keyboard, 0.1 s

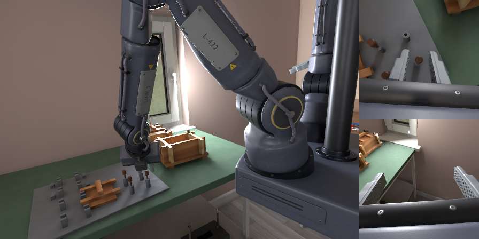R 545 31 956, -75 36 56, 57 -8 82, 110. L -136 300 588, -5 80 59, 100 0 8, 31. Base. Camera 376, -2 24 97, 100 8 0

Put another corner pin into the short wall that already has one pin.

-
